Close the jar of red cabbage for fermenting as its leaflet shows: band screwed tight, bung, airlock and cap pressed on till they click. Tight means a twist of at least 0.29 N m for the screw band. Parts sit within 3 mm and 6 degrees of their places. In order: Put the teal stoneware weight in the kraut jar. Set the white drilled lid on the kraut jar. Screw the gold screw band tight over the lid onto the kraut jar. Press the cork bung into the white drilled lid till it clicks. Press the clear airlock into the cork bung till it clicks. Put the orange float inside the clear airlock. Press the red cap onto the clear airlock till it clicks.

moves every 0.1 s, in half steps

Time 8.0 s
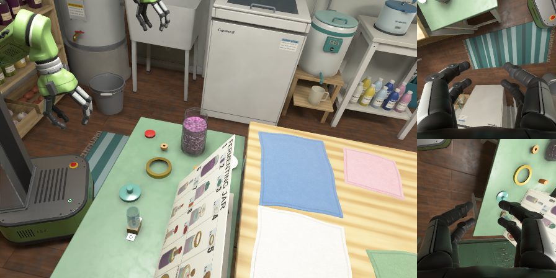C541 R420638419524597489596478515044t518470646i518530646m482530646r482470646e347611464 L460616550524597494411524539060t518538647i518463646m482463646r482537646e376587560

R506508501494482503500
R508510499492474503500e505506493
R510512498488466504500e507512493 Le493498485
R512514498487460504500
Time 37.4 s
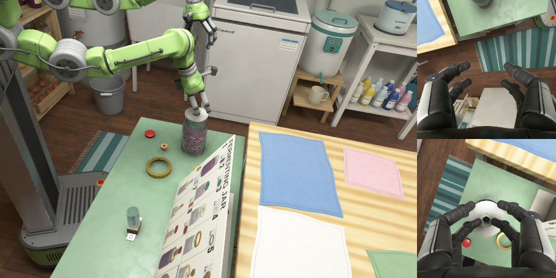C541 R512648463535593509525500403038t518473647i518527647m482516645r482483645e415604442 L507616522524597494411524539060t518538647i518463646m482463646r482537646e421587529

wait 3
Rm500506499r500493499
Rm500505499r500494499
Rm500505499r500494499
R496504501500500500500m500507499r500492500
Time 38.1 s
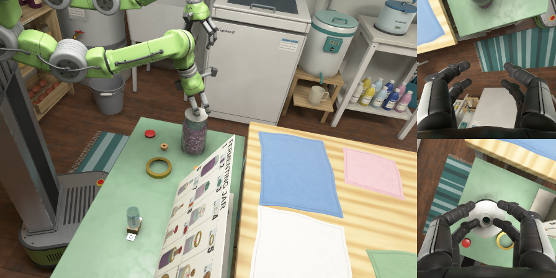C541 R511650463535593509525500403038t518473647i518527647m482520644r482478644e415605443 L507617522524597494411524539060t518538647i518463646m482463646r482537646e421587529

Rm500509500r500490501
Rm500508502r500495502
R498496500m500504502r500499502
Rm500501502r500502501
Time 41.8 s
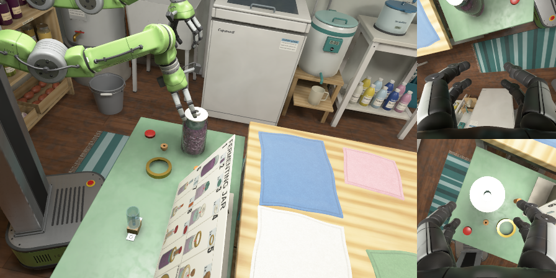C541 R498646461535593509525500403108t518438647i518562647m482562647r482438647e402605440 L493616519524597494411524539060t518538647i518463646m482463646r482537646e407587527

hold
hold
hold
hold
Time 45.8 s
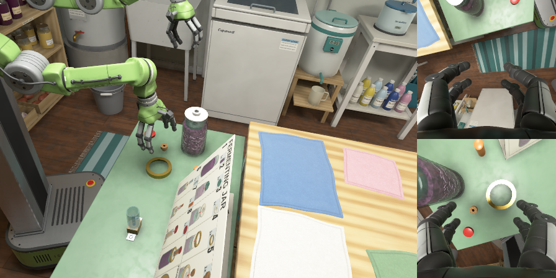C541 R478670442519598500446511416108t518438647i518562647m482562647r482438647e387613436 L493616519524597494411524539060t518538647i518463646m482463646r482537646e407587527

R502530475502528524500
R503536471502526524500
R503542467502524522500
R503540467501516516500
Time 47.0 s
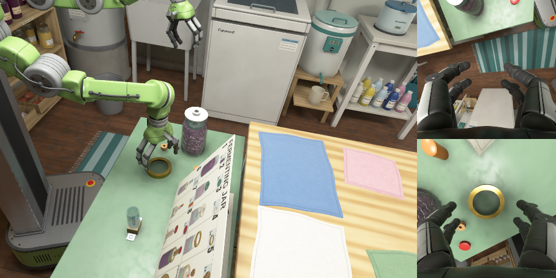C541 R479682432500600499429500430108t518438647i518562647m482562647r482438647e401613434 L493616519524597494411524539060t518538647i518463646m482463646r482537646e408587527

hold
R498514500t500504500i500497500m500497500r500502500
R500532500t500505500i500495500m500496500r500504500
R500544500
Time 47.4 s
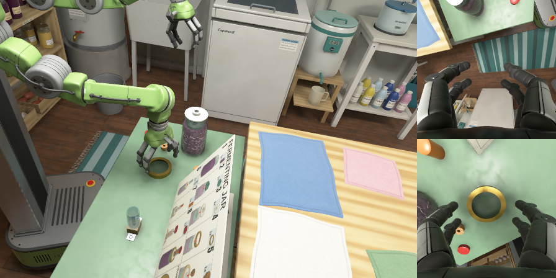C541 R479686432500600499429500430101t518442647i518559647m482559647r482441647e402614434 L493616519524597494411524539060t518538647i518463646m482463646r482537646e408587527

R500548500502500500500t500504500i500494501m500494501r500506501
R500540500t500499500i500499500m500499500r500501500
R498528500t500501500i500494500m500494500r500505500
R496512501t500508501i500486501m500486501r500514501
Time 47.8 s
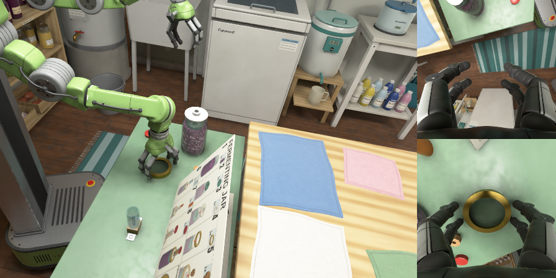C541 R479694432500600500429500430093t518444647i518553647m482554647r482446647e403616434 L493616519524597494411524539060t518538647i518463646m482463646r482537646e408587527

Rt500499500i500502500m500502500r500498500
Rt500497499r500494499
Rt500495499i500509499m500509499
Rm500504499
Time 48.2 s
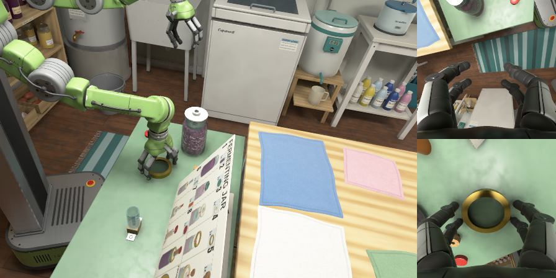C541 R479694432500600500429500430097t518443646i518556647m482556647r482444647e403616434 L493616519524597494411524539060t518538647i518463646m482463646r482537646e407587527

hold
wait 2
Rt500506500i500497500m500497500r500503500
Rt500508500i500495500m500495500r500505500
Rt500506500i500495500m500495500r500505500
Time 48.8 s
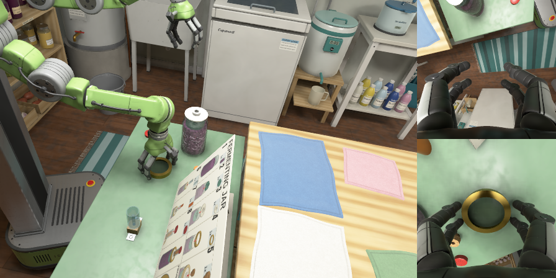C541 R479695432500600500429500430091t518448646i518555647m482555646r482445647e403616434 L493616519524597494411524539060t518538647i518463646m482463646r482537646e408587527

Rt500501500i500495500m500494500r500505500
Ri500495500m500494500r500505500
Rt500501500i500495500m500494500r500505500
Rt500502500i500495500m500495500r500505500
Rt500503500i500495500m500499500r500501500
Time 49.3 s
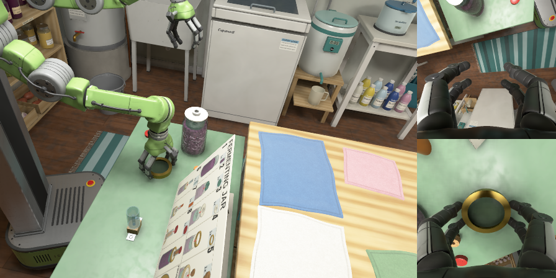C541 R479695432500600500429500430081t518450646i518547646m482548646r482451646e403616434 L493616519524597494411524539060t518538647i518463646m482463646r482537646e408587527

Rt500504500i500499500
Rt500501500i500498500m500498500r500502500
Rt500506500i500488500m500487500r500513500
Rt500513499i500478498m500478498r500522498
Rt500518499i500473497m500473497r500528497
hold
Rm500475497
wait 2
R498480500500496500500
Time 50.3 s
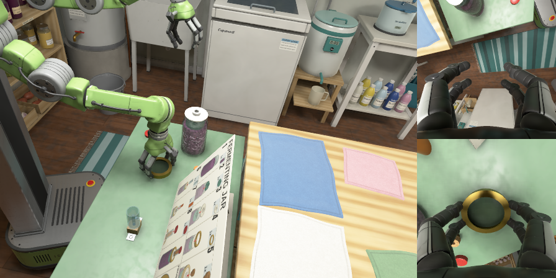C541 R479695432500600500429500430077t519452647i518545647m482545646r482452646e403616434 L493616519524597494411524539060t518538647i518463646m482463646r482537646e408587527

R500460502500490500500
R500442502500478500500
R498434502498468500500
R498428502500464500500
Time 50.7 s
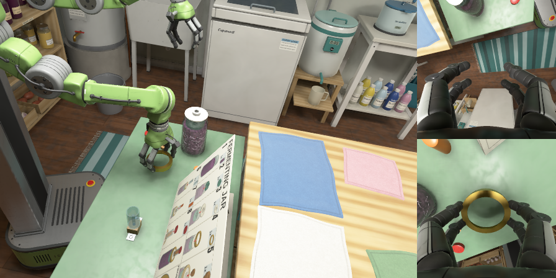C541 R479684432500600500440500420077t519452647i518545647m482545646r482453646e402613434 L493616519524597494411524539060t518538647i518463646m482463646r482537646e408587527

R503426504500462502500
R505426505500462502500
R507426507498460502500
R510426509500462500500
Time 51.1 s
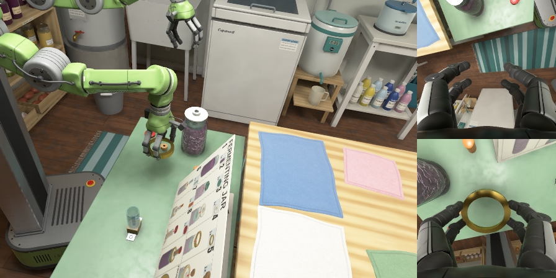C541 R480670433500600500461500408077t519453647i518545647m482545646r482453646e403607434 L493616519524597494411524539060t518538647i518463646m482463646r482537646e408587527

R512426510500462500500
R516428512500462502500
R521430515500462502500
R530436519500462500500
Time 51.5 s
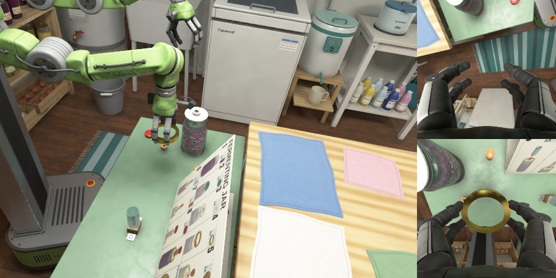C541 R484653435500600500492500400077t519453647i518545647m482545646r482453646e407600435 L493616519524597494411524539060t518538647i518463646m482463646r482537646e408587527

R536442524500460500500
R543454529500462500500
R550468534500462500500
R555482540500462500500
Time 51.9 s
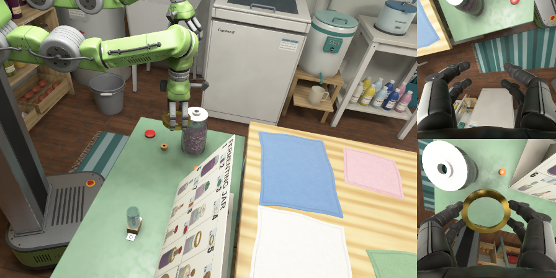C541 R494644441500600500521500402077t519453647i518545647m482545646r482453646e417592437 L493616519524597494411524539060t518538647i518463646m482463646r482537646e407587527

R554494546500462500500
R547502553500462498500
R540504558500462498500
R530504562502462498500
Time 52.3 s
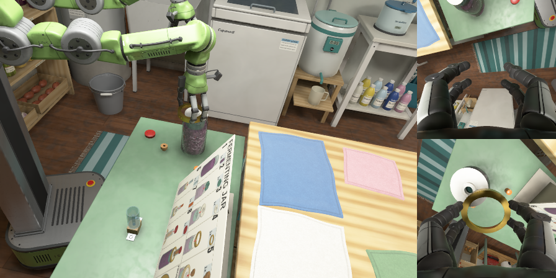C541 R504644452499600499548500412077t519453647i518545647m482545646r482453646e428587442 L493617519524597494411524539060t518538647i518463646m482463646r482537646e407587527

R522504561502466498500
R514508546502474498500
R506512527502484498500
R500508512502492498500
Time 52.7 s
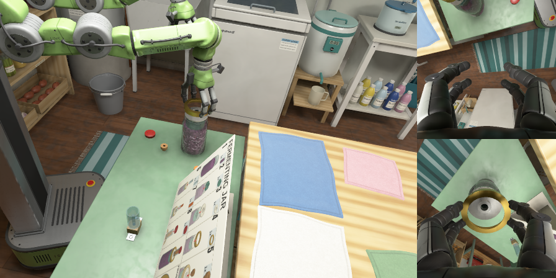C541 R508646462499600500564500423077t519453647i518545647m482545646r482453646e433586446 L493616519524597494411524539060t518538647i518463646m482463646r482537646e407587527

hold
R498498500500500498500
hold
hold
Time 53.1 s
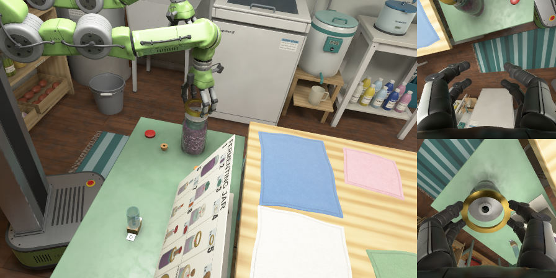C541 R509646462500600500565500424077t519453647i518545647m482545646r482453646e432586447 L493616519524597494411524539060t518538647i518463646m482463646r482537646e407587527

hold
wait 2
R496498499
R494500499
hold
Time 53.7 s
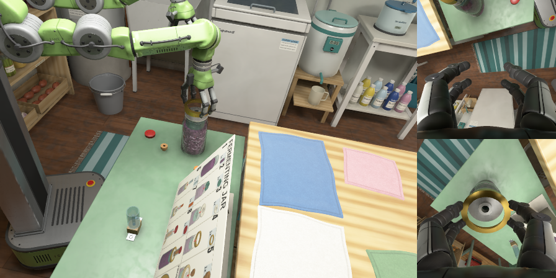C541 R508647462500600500565500424077t519453647i518545647m482545646r482453646e432587446 L493616519524597494411524539060t518538647i518463646m482463646r482537646e407587527

hold
hold
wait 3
R496506501
R494516503
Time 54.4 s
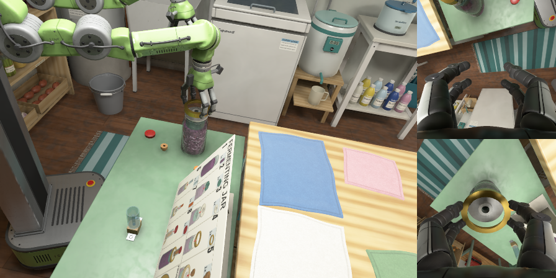C541 R508648462500600500565500424077t519453647i518545647m482545646r482453646e432587446 L493616519524597494411524539060t518538647i518463646m482463646r482537646e407587527

R494522503
R496522503
R498520500
R498516500
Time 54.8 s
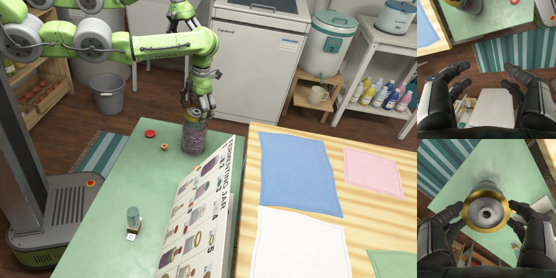C541 R508653462500600500565500424077t519453647i518545647m482545646r482453646e432589447 L493616519524597494411524539060t518538647i518463646m482463646r482537646e407587527

R498508500
hold
hold
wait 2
R494510499t499520498i501469495m501469495r501532495
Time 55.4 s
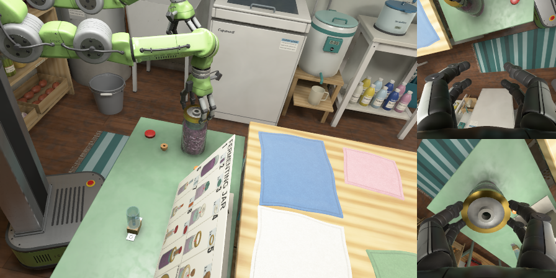C541 R508653462500600500565500424077t519453647i518545647m482545646r482453646e432590446 L493616519524597494411524539060t518538647i518463646m482463646r482537646e407587527

R494516499498504502500t499521497i501468494m501468494r501534494
R494518499498526502500t499521498i501468494m501468494r501534495
R494516499498554502500i501468494m501468494r501534495
R494516499498582502500i501468494m501467494r501533495
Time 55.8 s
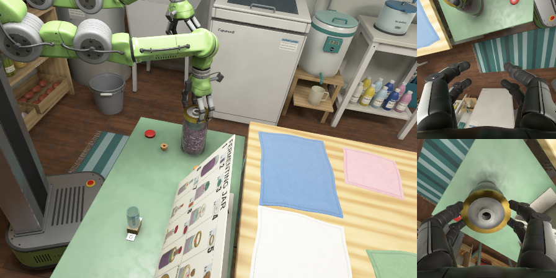C541 R508654462500600500549500413076t518453646i518545646m482546646r482453646e433591447 L493616519524597494411524539060t518538647i518463646m482463646r482537646e407587527

R494516499498602502500
R494516499498610502500
R494516499498612502500
R494516499498612500500
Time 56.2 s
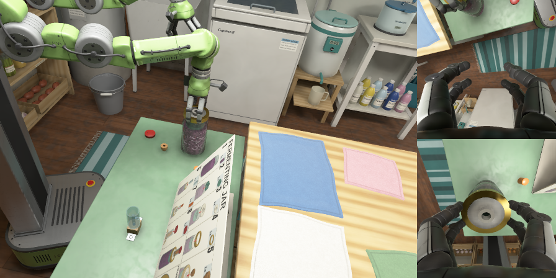C541 R508654462499600500475500403076t518453646i518545646m482545646r482453646e433594447 L493616519524597494411524539060t518538647i518463646m482463646r482537646e408587527

R494516499498612500500
R494514499498610502500
R496514499498610502500
R496514499498612502500
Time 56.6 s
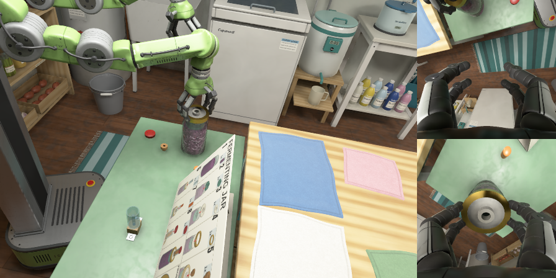C541 R508654462500600500413500451076t518453646i518545646m482546646r482453646e433597447 L493616519524597494411524539060t518538647i518463646m482463646r482537646e408587527

R496514499498612502500
R496514499498612502500
R496514499498610502500
R496514499498612502500
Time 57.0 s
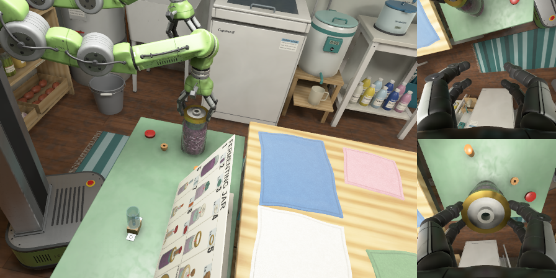C541 R508654463500600500404500529076t518453646i518545646m482545646r482453646e433600447 L493616519524597494411524539060t518538647i518463646m482463646r482537646e408587527

R495512497498612502500
R495512497498612502500
R495512497500610502500
R495512497500612502500
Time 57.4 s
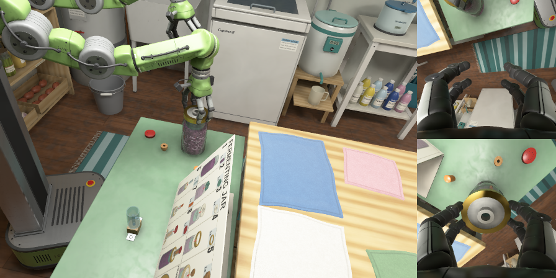C541 R508654463500600500455500589076t518453646i518545646m482545646r482453646e433603447 L493616519524597494411524539060t518538647i518463646m482463646r482537646e408587527

R495512497498612502500
R495512497498612502500
R495510497500610502500
R493510497500610500500
